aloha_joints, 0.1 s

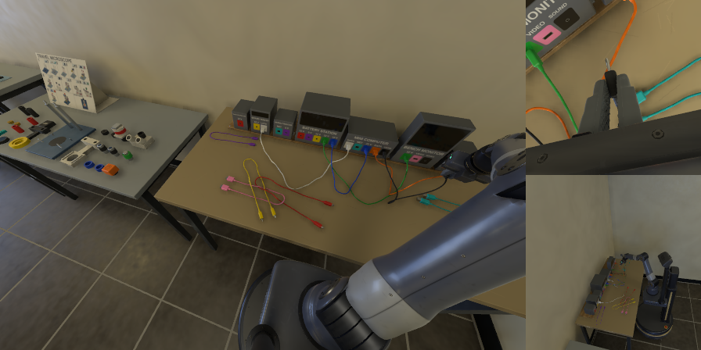R joints 35 35 74 11 43 -22, 566 -321 114, 47 -17 -87, -34 -94 0, 11. Torso joints 414. Base. Camera 12 176 593, 58 19 -79, 31 -95 0
[0.615, 0.608, 1.292, 0.195, 0.748, -0.377, 0.10, 0.414, 0.000, 0.000, 0.000]

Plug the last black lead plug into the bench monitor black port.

[0.623, 0.732, 1.193, 0.357, 0.792, -0.724, 0.00, 0.414, 0.000, 0.000, 0.000]
